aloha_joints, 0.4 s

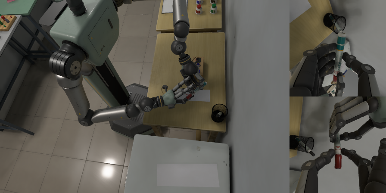R joints -1 24 -19 115 -16 -14 13, 596 -67 242, 81 58 -8, -7 23 97, 11, tips 0 -15 144, 23 96 135, 0 14 146, -23 90 139. L joints 75 34 -85 108 -46 -36 -55, 619 -11 233, 59 -43 -69, 71 -14 69, 11, tips 0 18 145, 23 -10 146, 0 -11 146, -23 -12 146. Torso joints 763. Base. Camera 735 -518 1180, -34 34 -88, 90 40 -19
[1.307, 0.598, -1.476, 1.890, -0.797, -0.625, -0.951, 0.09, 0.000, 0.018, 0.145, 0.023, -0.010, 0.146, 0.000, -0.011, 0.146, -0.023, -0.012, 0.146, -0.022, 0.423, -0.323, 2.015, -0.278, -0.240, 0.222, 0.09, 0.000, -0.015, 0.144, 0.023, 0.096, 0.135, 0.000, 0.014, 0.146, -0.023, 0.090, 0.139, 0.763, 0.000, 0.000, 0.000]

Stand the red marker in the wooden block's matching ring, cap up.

[1.307, 0.601, -1.475, 1.894, -0.798, -0.626, -0.950, 0.11, 0.000, 0.020, 0.144, 0.023, -0.012, 0.146, 0.000, -0.013, 0.146, -0.023, -0.014, 0.146, -0.023, 0.423, -0.323, 2.016, -0.278, -0.241, 0.222, 0.00, 0.000, -0.002, 0.139, 0.023, 0.085, 0.142, 0.000, -0.006, 0.137, -0.023, 0.089, 0.139, 0.763, 0.000, 0.000, 0.000]
